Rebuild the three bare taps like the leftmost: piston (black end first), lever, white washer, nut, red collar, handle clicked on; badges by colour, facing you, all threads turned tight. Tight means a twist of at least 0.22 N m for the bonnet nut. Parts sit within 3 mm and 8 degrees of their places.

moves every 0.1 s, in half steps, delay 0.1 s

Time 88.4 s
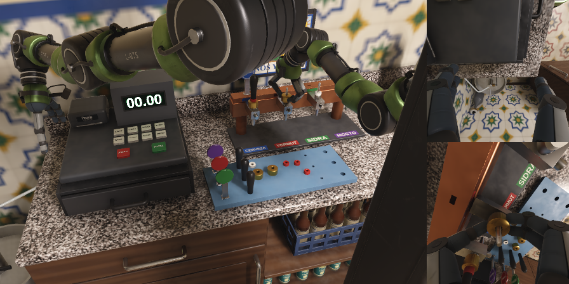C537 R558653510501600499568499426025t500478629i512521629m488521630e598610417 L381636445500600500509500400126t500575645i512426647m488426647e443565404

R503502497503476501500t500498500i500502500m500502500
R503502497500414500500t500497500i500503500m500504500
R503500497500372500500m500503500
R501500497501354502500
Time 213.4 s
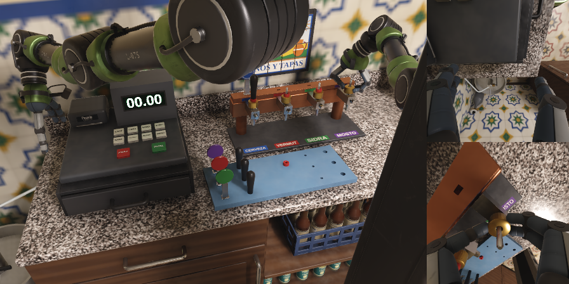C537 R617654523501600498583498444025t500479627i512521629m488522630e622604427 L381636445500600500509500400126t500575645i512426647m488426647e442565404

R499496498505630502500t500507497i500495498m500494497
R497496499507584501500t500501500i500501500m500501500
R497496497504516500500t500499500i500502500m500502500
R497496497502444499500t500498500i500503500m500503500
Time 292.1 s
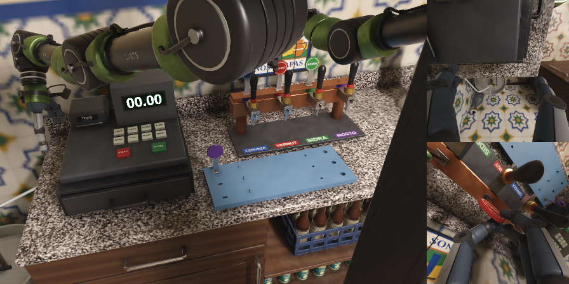C537 R549630529489598481456478413000t500496643i512512647m488497642e582577444 L381636445500600500509500400126t500575645i512426647m488426647e443566404

R484448494499524503500t500488502i500509499m500516504
R465440489497548503500t500486503i500508500m500518505
R444438480493570505500i500502501m500515505
R427442472493580505500i500498500
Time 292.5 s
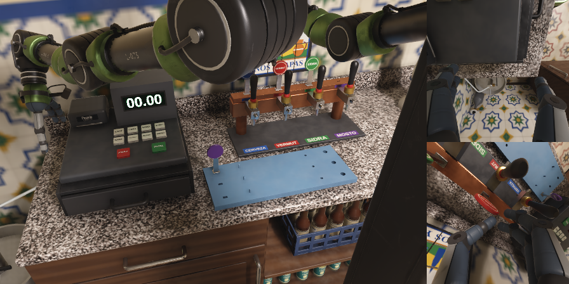C537 R547623528486597482447477418011t500486644i512520646m488509644e581574445 L381636445500600500509500400126t500575645i512426647m488426647e443566404

R416452460492586506500i500497500
R410466451492588508500
R406484442492588508500
R404500438491588508500
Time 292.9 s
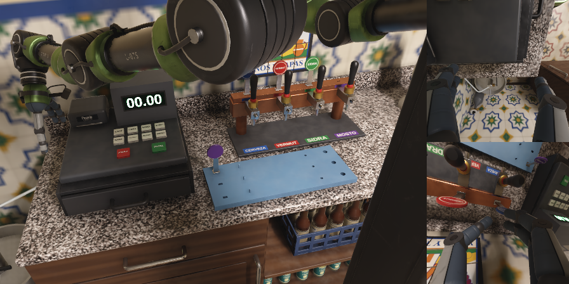C537 R533615523475596487417472452019t500482645i512518646m488517646e573566446 L381636445500600500509500400126t500575645i512426647m488426647e443566404

R406520438491588508500
R407538440491590508500
R411556440493590509500
R420568439493590509500
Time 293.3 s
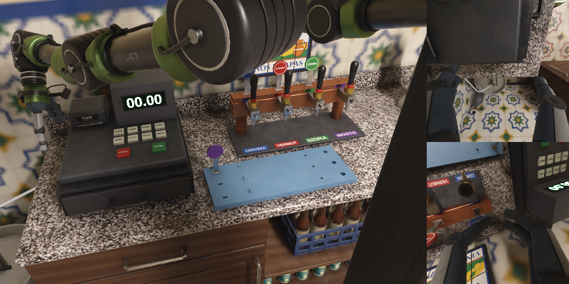C537 R518617516467594496406467492019t500482645i512518646m488517646e566562443 L381636445500600500509500400126t500575645i512426647m488426647e443566404

R429576435492588508500
R439578428490588507500
R450578423488588503500
R459576418484588498500
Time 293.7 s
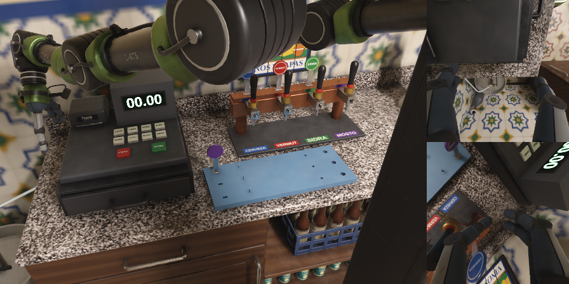C537 R503628506464593509416464540019t500482645i512518646m488517646e561565438 L381636445500600500509500400126t500575645i512426647m488426647e443566404

R470572413481588495500
R479568409480588493500
R491564406479588492500
R500558402477586492500
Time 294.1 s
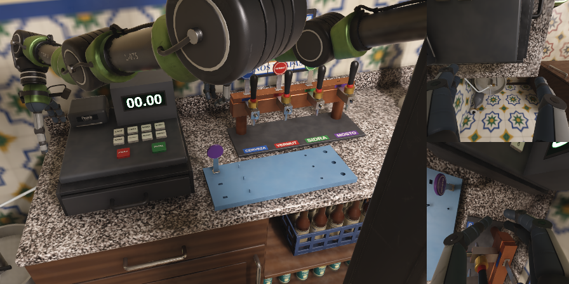C537 R495643492474595518451471582019t500482645i512518646m488517646e559573432 L381636445500600500509500400126t500575645i512426647m488426647e443566404

R510550400477586492500
R518544399478586494500
R526538402480588493500
R528536408480588493500
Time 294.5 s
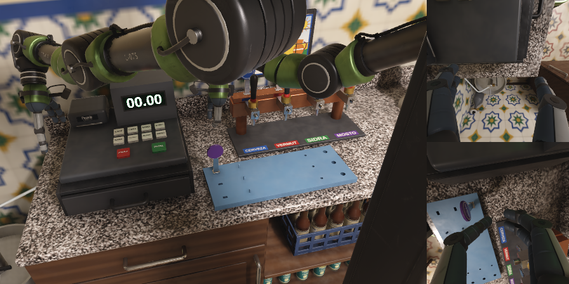C537 R496652476487598516495483598019t500482645i512518646m488517646e563588422 L381636445500600500509500400126t500575645i512426647m488426647e443566404

R527534421481586495500
R524532438482578494500
R518522460488556497500
hold
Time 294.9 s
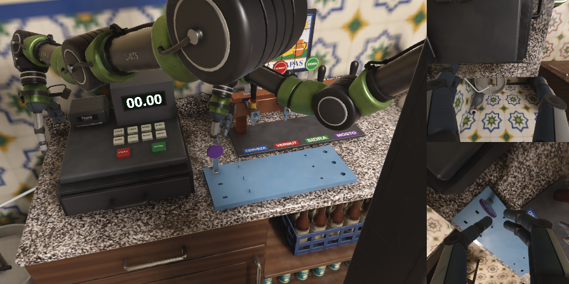C537 R499657464496599511536492593019t500482645i512518646m488517646e571602412 L381636445500600500509500400126t500575645i512426647m488426647e443566404

hold
hold
hold
hold
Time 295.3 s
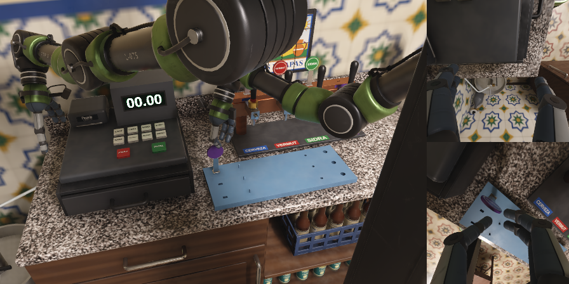C537 R501659461499600507553495585019t500482645i512518646m488517646e573604410 L381636445500600500509500400126t500575645i512426647m488426647e443565404

hold
hold
R503498501
hold
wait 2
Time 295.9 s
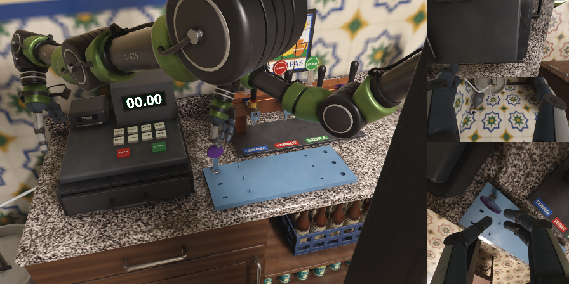C537 R501659461499600507553495585019t500482645i512518646m488517646e573604410 L381636445500600500509500400126t500575645i512426647m488426647e443566404

hold
R504510498
R504524498
R504536498
R503540497
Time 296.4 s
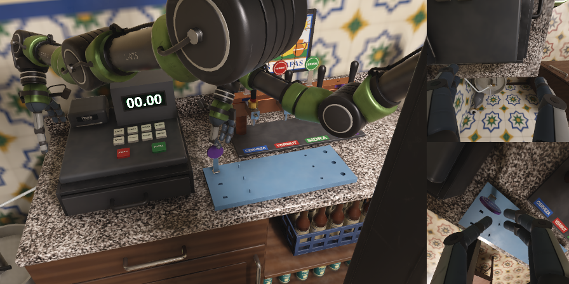C537 R501661461499600507553495585019t500482645i512518646m488517646e573604411 L381636445500600500509500400126t500575645i512426647m488426647e443566404

R503538497
R503532497t500503500i500497500m500497500
R504520498t500504500i500496500m500496500
R504512498
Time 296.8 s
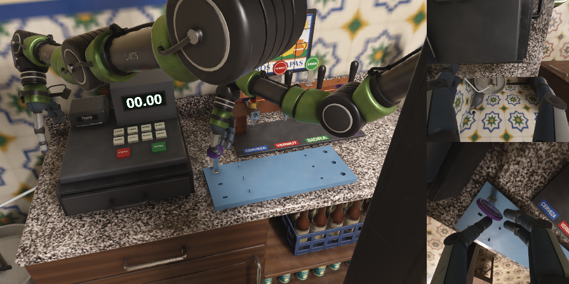C537 R501668461499600507553495585018t500482645i512518646m488516646e572604411 L381636445500600500509500400126t500575645i512426647m488426647e443566404

Rt500504500i500496500m500496500
Rt500504500i500496500m500496500
Rt500504500i500496500m500496500
Rt500504500i500496500m500496500
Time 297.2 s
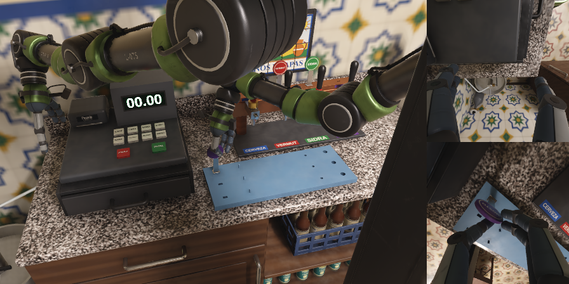C537 R501669461499600507553495585008t500487645i512513646m488512646e572604411 L381636445500600500509500400126t500575645i512426647m488426647e443566404

Rt500504500i500496500m500496500
Rt500504500i500496500m500496500
Rt500504500i500496500m500496500
Rt500507497i500494498m500495498
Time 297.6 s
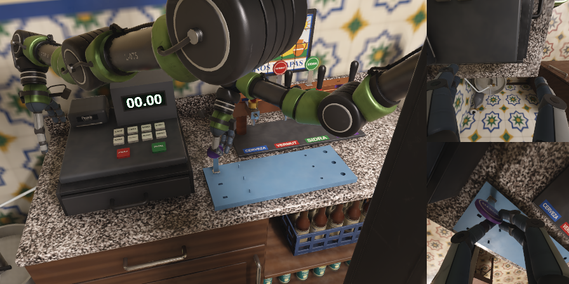C537 R501669461499600507553495585000t500491645i512509647m488507646e572604411 L381636445500600500509500400126t500575645i512426647m488426647e443566404

R503496497t500522486i500481490m500483490
R503490497t500534473i500470481m500473482
R504480498t500535470i500467477m500472480
R504468498t500533473i500466478m500475483
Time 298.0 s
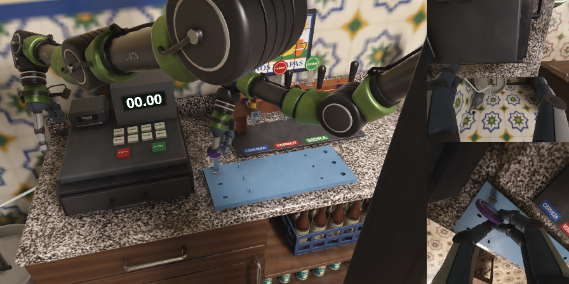C537 R501669461499600507553495585000t500496643i512508646m488500643e572604411 L381636445500600500509500400126t500575645i512426647m488426647e443566404

R504456498t500531475i500466477m500478485
R510452498507492501500t500530476i500465477m500482487
R525454502520478500500t500530477
R546462506537462500500
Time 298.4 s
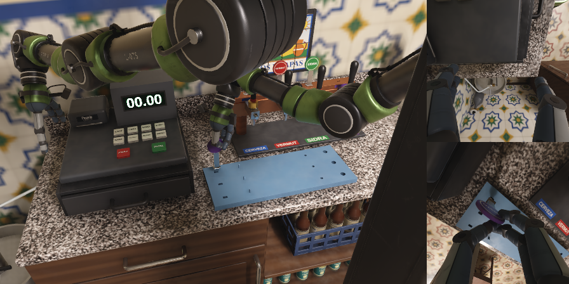C537 R501663461498600508552494585000t500498641i512509646m488494640e573605410 L381636445500600500509500400126t500575645i512426647m488426647e443566404

R566470511548448499500
R582476515555440496500
R597482518559436495500
R607484522558434493500
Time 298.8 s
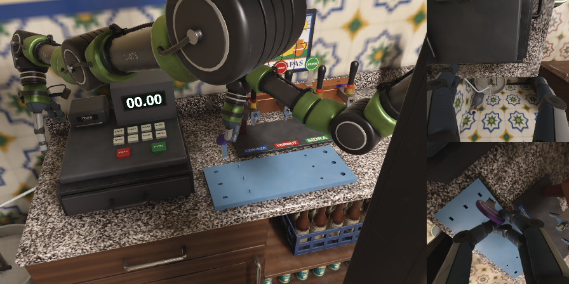C537 R510658464493595530529473592000t500498641i512509646m488494640e580612402 L381636445500600500509500400126t500575645i512426647m488426647e443566404

R617484524557432491500
R623480528553430486500t500530478i500464476
R628474530549428482500
R633468533544426477500
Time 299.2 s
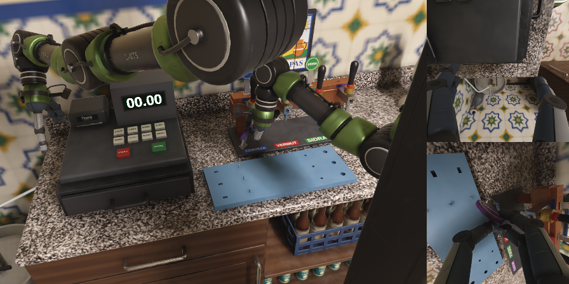C537 R527655469480582554493444582000t500498641i512509646m488494640e594620391 L381636445500600500509500400126t500575645i512426647m488426647e443565404

R637462535538426471500
R637456537532424467500
R638450539527424462500
R638444544521424458500t500529478i500464474
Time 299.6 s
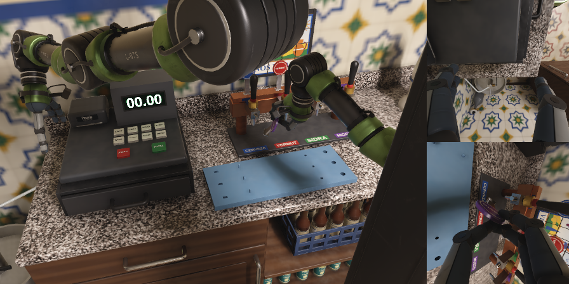C537 R549649475466572560454431556000t500498641i512509646m488494640e605624383 L381636445500600500509500400126t500575645i512426647m488426647e443565404

R634436550516424456500
R630430556510426452500
R624426562505426450500
R617424570498428449500
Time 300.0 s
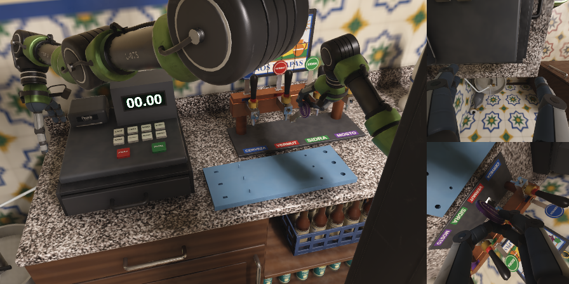C537 R570639483458575551422442522000t500498641i512509646m488494640e609624385 L381636445500600500509500400126t500575645i512426647m488426647e442565404

R607422578492428449500
R597422589483430449500
R583422599476430449500t500529479i500463473
R571428611471432452500
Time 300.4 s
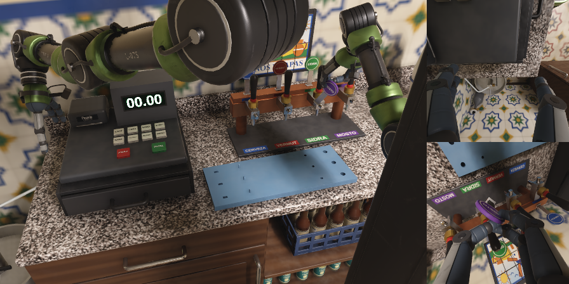C537 R588628495464588532407466487000t500498641i512509646m488494640e607619403 L381636445500600500509500400126t500575645i512426647m488426647e442565404

R556438622470432454500
R545454631472434460500
R534472637474434465500
R532492636479438470500
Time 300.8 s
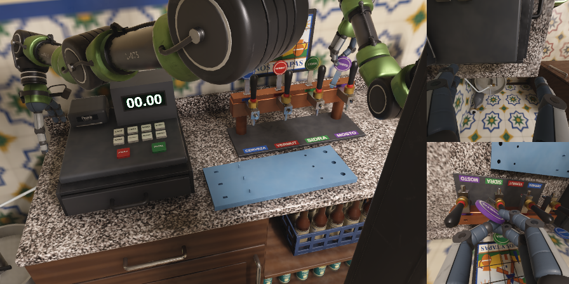C537 R598618514481598505412485455000t500498641i512508646m488494640e605603428 L381636445500600500509500400126t500575645i512426647m488426647e442565404

R532510632482440477500t500528480
R534524616486446482500
R535534598490454487500
R529532568494466492500
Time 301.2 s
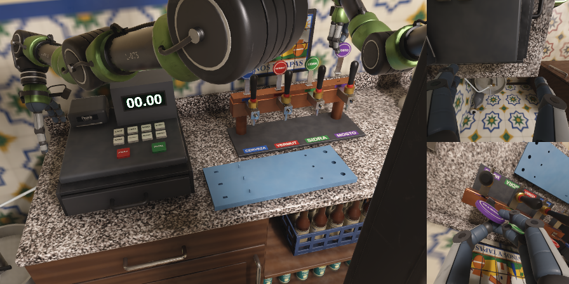C537 R604618536497599488430490429000t500498641i512508646m488494640e604583446 L381636445500600500509500400126t500575645i512426647m488426647e443566404

R518522538
hold
Rt500528481i500462472
hold
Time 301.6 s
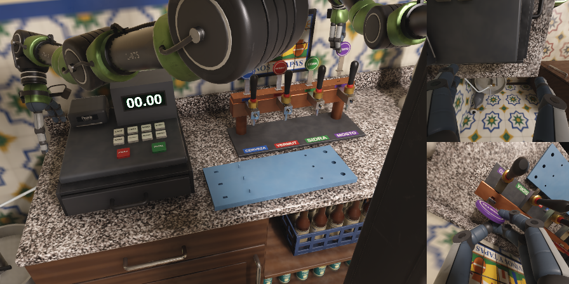C537 R607623545503599485440490420000t500498641i512508646m488494640e605572452 L381636445500600500509500400126t500575645i512426647m488426647e443566404

hold
R502508488501498502500
R503514481501496502500
R506520478501494502500
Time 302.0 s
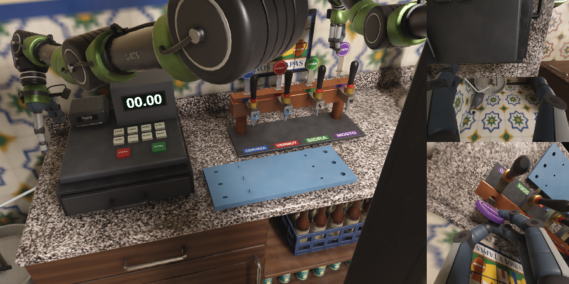C537 R607623545503599486441490420000t500498641i512508646m488494640e605573452 L381636445500600500509500400126t500575645i512426647m488426647e443566404

R506518478501494502500
R506514482
R503508488i500462470
hold
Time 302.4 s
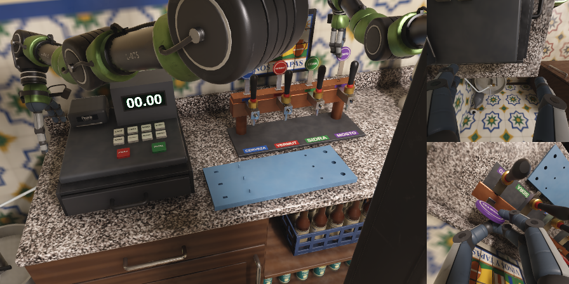C537 R607626542503599486443490418000t500498641i512508646m488494640e606579449 L381636445500600500509500400126t500575645i512426647m488426647e442566404

R503502497
hold
Rt500527481
hold
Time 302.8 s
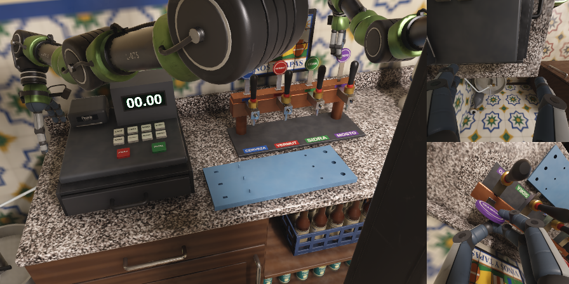C537 R607627541502599486444490418000t500498642i512508646m488494640e606580449 L381636445500600500509500400126t500575645i512426647m488426647e442565404

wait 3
R502498495
Rt500527482i500461469
hold
hold
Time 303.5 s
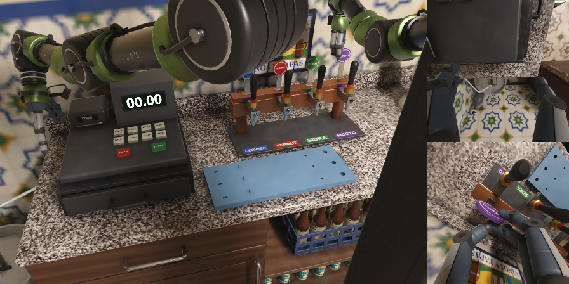C537 R607627541502599486444490418000t500498642i512508645m488494640e606580448 L381636445500600500509500400126t500575645i512426647m488426647e442565404

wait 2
R504500498501500502500
R504502498
R504506498
R503508497
R503510497t500526483
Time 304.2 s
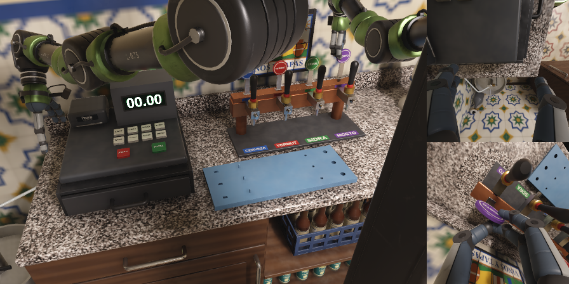C537 R607628541502599486444490418000t500498642i512508645m488494640e606580448 L381636445500600500509500400126t500575645i512426647m488426647e442565404

R503510497
R503510497
R503510497
R503510497
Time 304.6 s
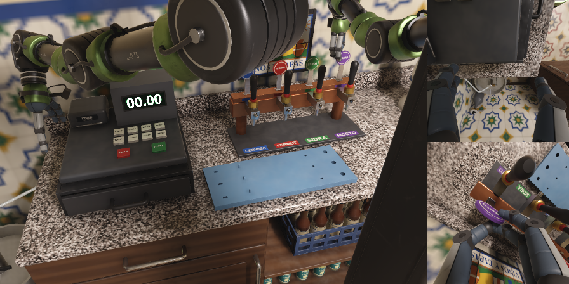C537 R607630541502599486444490418000t500498642i512508645m488494640e606580448 L381636445500600500509500400126t500575645i512426647m488426647e442565404

Ri500461468
hold
R503500497
hold
hold
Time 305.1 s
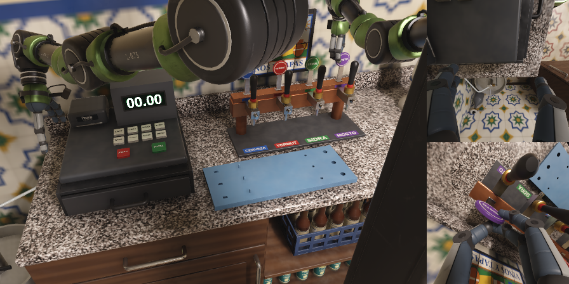C537 R607631541502599486444490418000t500498642i512508645m488494640e606581448 L381636445500600500509500400126t500575645i512426647m488426647e442565404

R502500495500486500500t500514493i500477486m500491494
R502498495500474500500t500500501i500499500m500499500
R502496495500476500500t500499500i500501500m500501500
R503492497t500497500i500502500m500502500
R503480497t500496499i500502499m500503499
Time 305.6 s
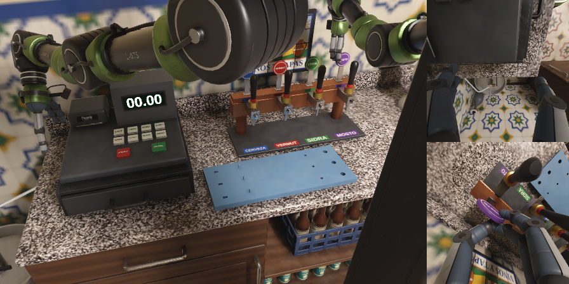C537 R607631541503599486452490413000t500496643i512510646m488496642e607582447 L381636445500600500509500400126t500575645i512426647m488426647e442565404

R503464497t500501499i500498499m500499499
R509444492502498499500t500491501i500506499m500513502
R515432485t500479503i500517500m500526505
R526426469502498499500t500474504i500524500m500531506
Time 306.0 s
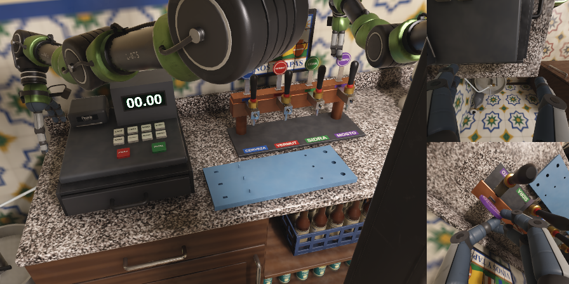C537 R608626541504599487454490412000t500495641i512513646m488496640e607582447 L381636445500600500509500400126t500575645i512426647m488426647e442565404

R538424456t500479503i500515501m500527505
R547428441i500506500
R554432432m500508501
R559438423i500499500
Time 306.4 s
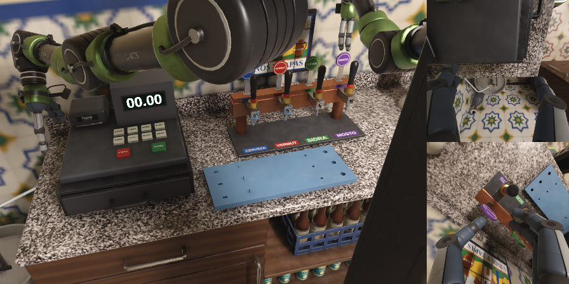C537 R612614535504599488455491411043t500470645i512532646m488527646e609586445 L381636445500600500509500400126t500575645i512426647m488426647e442566404

R561442418m500501500
R559450419498500501500
R556456422496502502500
R549462431
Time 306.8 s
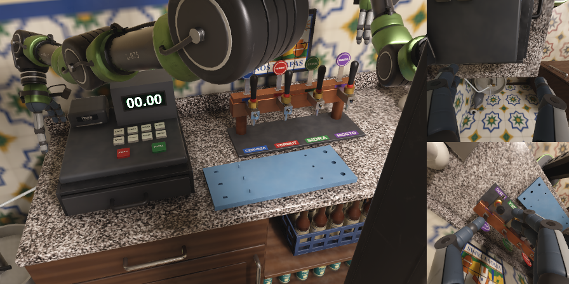C537 R622604523504599488455491411045t500468645i512531646m488530647e614593440 L381636445500600500509500400126t500575645i512426647m488426647e442565404

R541470443
R527480462
hold
hold
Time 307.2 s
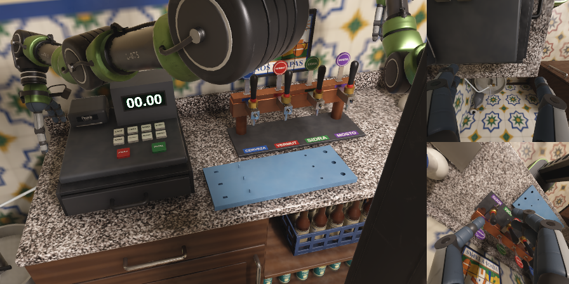C537 R628599514503599488454490412045t500468645i512531646m488530646e617596437 L381636445500600500509500400126t500575645i512426647m488426647e442565404

hold
hold
hold
R503500497
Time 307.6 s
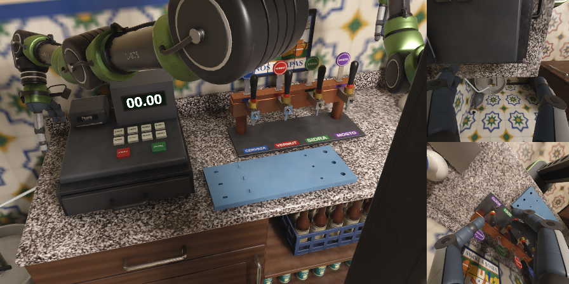C537 R629599513503599487454490412045t500468645i512531646m488530646e617596437 L381636445500600500509500400126t500575645i512426647m488426647e442565404

hold
hold
hold
hold
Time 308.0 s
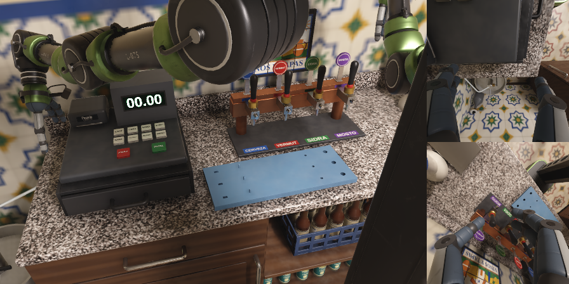C537 R629599512503599487454490412045t500468645i512531646m488530646e617596437 L381636445500600500509500400126t500575645i512426647m488426647e442565404

done
